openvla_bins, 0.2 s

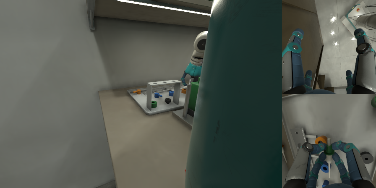R 250 -41 587, 1 77 64, -44 58 -68, 19, tips 0 -15 122, 16 0 123, 0 17 122, -16 0 122. L -444 48 -295, 0 94 35, 51 -30 81, 126, tips 0 73 123, 73 0 123, 0 -73 123, -73 0 123. Base. Head -60 20. Camera 219, 0 -94 -35

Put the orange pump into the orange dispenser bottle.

130 141 114 120 139 131 8 128 128 128 128 128 128 128 128 128 128 128 128 128 128 128 128 128 128 255 128 128 128 128 128 128 128 128 128 128 128 128 128 128 128 128 128
